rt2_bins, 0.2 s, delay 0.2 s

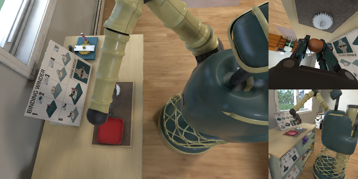R 588 -34 908, -2 -74 -67, 100 -3 1, 31. Base. Camera 395 270 1668, 8 -37 -93, -100 -2 -8

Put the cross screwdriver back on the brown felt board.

0 108 146 109 108 129 128 255 128 128 128
